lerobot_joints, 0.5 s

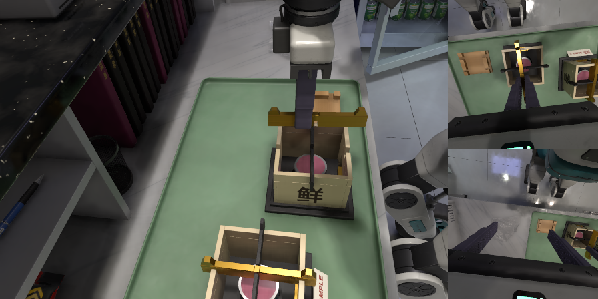R joints 147 47 -109 115 -46 97 -116, 318 -194 327, 0 0 -100, 0 100 0, 128. L joints 124 35 -119 107 114 -76 66, 429 158 161, 0 1 -100, -7 100 1, 9. Torso joints 282. Base. Camera 430 560 529, 21 -65 -73, -97 -20 -11
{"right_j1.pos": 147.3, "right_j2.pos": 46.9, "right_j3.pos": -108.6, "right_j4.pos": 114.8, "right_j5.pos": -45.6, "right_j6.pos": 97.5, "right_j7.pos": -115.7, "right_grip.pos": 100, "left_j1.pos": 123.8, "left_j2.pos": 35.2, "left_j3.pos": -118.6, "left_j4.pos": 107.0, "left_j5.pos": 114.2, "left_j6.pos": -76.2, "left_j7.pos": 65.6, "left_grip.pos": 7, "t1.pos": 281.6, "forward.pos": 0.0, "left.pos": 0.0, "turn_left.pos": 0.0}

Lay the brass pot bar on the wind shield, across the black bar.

{"right_j1.pos": 147.4, "right_j2.pos": 46.8, "right_j3.pos": -108.6, "right_j4.pos": 114.6, "right_j5.pos": -45.5, "right_j6.pos": 97.6, "right_j7.pos": -115.7, "right_grip.pos": 100, "left_j1.pos": 121.4, "left_j2.pos": 35.4, "left_j3.pos": -121.4, "left_j4.pos": 108.1, "left_j5.pos": 111.1, "left_j6.pos": -72.2, "left_j7.pos": 63.7, "left_grip.pos": 0, "t1.pos": 280.6, "forward.pos": -0.2, "left.pos": 0.0, "turn_left.pos": 0.0}
